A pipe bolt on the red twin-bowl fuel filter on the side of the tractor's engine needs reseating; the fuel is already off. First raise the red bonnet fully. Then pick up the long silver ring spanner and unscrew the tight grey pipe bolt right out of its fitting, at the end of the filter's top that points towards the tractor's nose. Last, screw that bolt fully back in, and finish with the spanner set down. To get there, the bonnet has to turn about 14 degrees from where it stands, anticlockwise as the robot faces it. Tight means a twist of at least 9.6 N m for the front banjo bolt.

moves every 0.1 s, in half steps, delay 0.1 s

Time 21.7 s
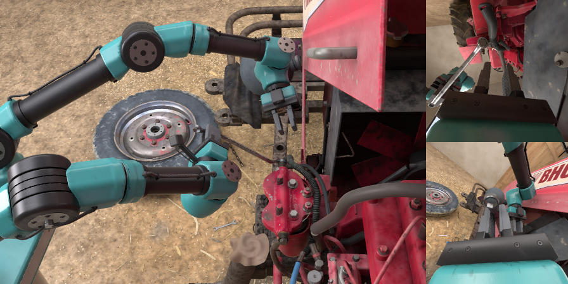C547 R480727473509500600564423495012 L529752491514534407596471504025

hold
hold
hold
hold
L490498498496500508497
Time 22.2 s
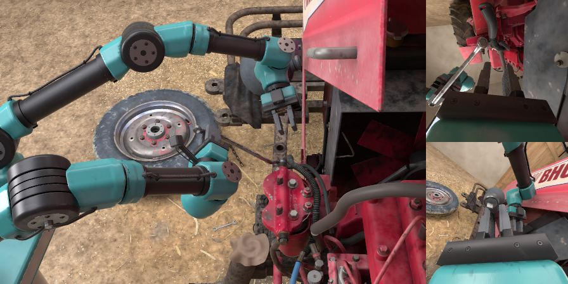C547 R480727473508500600564423495012 L529752491514534407596471504025

L476496494494500516495
L462492491492502522500
L452490489490502528500
L446492489488502532500
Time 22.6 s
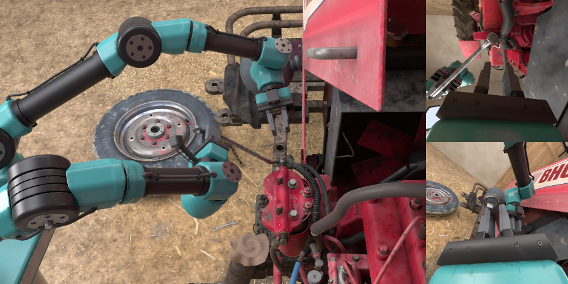C547 R480727473508500600564423495012 L523751490509531405599484505025

L446490491488502532500
L446490489488502532494
L448490489488502534490
L448492489488502534500
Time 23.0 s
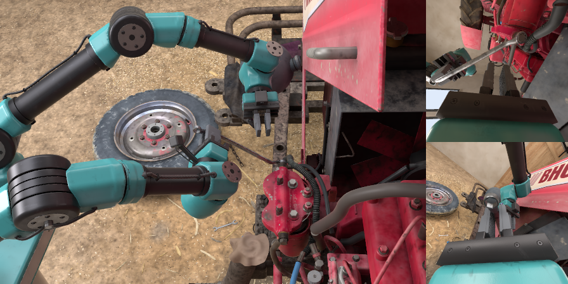C547 R480727473508500600564423495012 L511749487502524403600509505010

L446490491488504532500
L448490489488504532500
L448490489488502532497
L448492489488502532500
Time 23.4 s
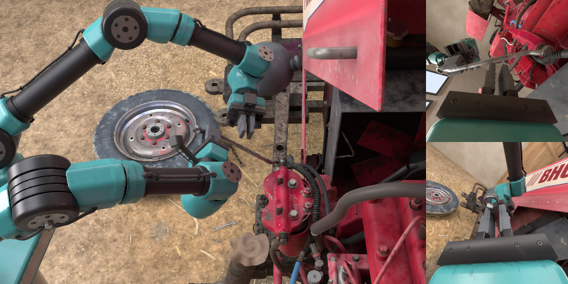C547 R480727473508500600564423495012 L500747484496515401594533501006

L448490489488502532495
L448490489488502532500
L452490487488502530500
L460490469492502524500
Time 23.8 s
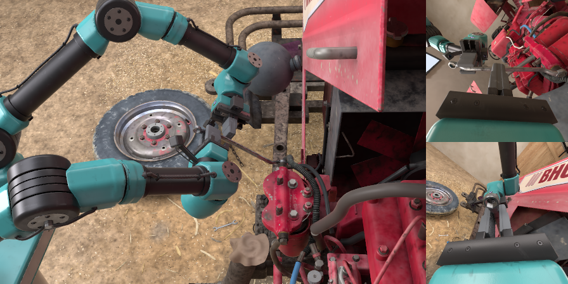C547 R480727473508500600564423495012 L489745482493505400584555497000

L471492450494502518500
L485494446
R500498500 L495494452498500504500
R506490500502500506500 L510484472500500506500
